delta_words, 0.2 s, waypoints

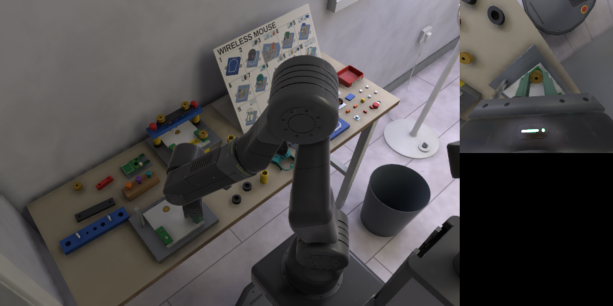R -114 884 512, 0 100 0, 8 0 -100, 25. Base. Camera 945, -2 77 63, 100 2 0

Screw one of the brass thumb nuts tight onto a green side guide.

R right 0 tipaway 0 open 8 B500500500
